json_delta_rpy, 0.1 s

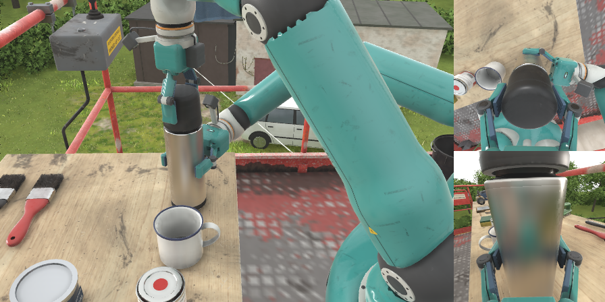R 527 192 107, -25 97 0, 97 25 0, 72. L 531 179 228, 0 0 -100, 34 -94 0, 72. Camera 1 594 562, 59 -60 -54, -71 -70 -1

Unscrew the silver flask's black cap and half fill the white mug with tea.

{"right": {"rotation": {"roll": 0.1, "pitch": 0.0, "yaw": -1.5}, "grip": 0.66}, "left": {"position": {"x": -0.4, "y": 0.1, "z": 0.2}, "rotation": {"roll": 0.0, "pitch": 0.0, "yaw": 11.4}, "grip": 0.65}}
